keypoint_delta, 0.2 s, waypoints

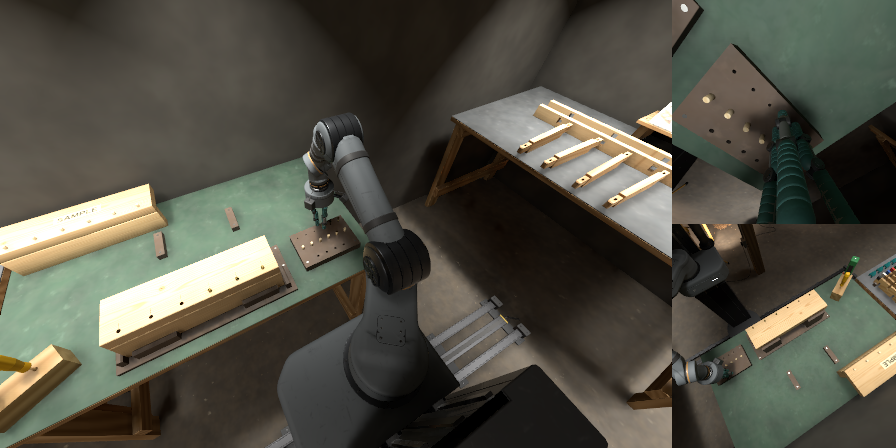R -55 806 647, 1 100 -1, -48 1 87, 20. Base. Camera 866, 0 78 62, 100 0 0

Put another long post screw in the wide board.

R500501500500500500500500500
